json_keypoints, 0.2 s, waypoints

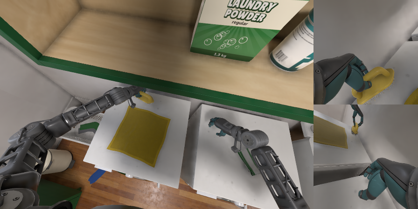R 451 -283 101, 0 0 -100, 71 71 0, 45, tips 15 17 124, 21 77 126, 4 77 125, -12 76 122. L 576 205 116, 20 -8 -98, -92 34 -22, 21, tips 17 -30 124, 21 -66 125, 4 -65 125, -12 -64 122. Base. Head 14 66. Camera 218 14 819, 39 10 -91, 24 -97 0
{"right": {"points": [450.6, -283.3, 220.8, 428.1, -306.1, 100.8, 473.9, -260.6, 100.9], "thumb": [15.0, 17.1, 124.4], "index": [20.7, 76.6, 125.6], "middle": [4.2, 76.6, 125.0], "ring": [-12.3, 76.4, 121.8]}, "left": {"points": [551.6, 214.1, 233.2, 557.0, 211.6, 111.7, 594.2, 197.7, 120.4], "thumb": [16.6, -30.0, 124.2], "index": [21.1, -66.1, 125.3], "middle": [3.6, -65.2, 125.1], "ring": [-12.4, -63.7, 121.6]}, "base": [0.0, 0.0, 0.000], "head": [0.242, 1.154]}

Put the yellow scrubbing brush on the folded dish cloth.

{"right": {"points": [450.2, -283.6, 221.0, 427.8, -306.5, 101.0, 473.3, -261.2, 101.0], "thumb": [14.8, 17.1, 124.3], "index": [20.6, 76.7, 125.6], "middle": [4.2, 76.6, 125.4], "ring": [-12.2, 76.6, 121.8]}, "left": {"points": [511.2, 194.9, 246.5, 523.9, 191.8, 126.5, 548.7, 186.5, 132.1], "thumb": [16.9, -56.7, 114.1], "index": [20.5, -49.6, 120.2], "middle": [3.9, -59.1, 123.0], "ring": [-12.2, -58.5, 119.9]}, "base": [0.1, -0.1, 0.000]}
